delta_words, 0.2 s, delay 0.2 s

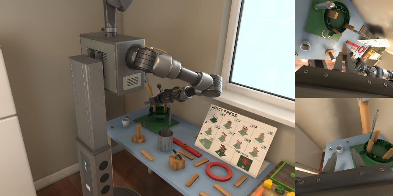R 19 654 1447, -58 50 65, 75 1 66, 46. L 0 574 1613, 39 82 -42, 73 -56 -41, 11. Base. Camera 1667, 0 40 92, 100 -1 0

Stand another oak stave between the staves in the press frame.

R left 4 down 45 near 121 tipnear 11 cw 2 tipright 9 L right 76 up 3 away 30 tipaway 1 ccw 25 tipleft 19 close 11 B500500500
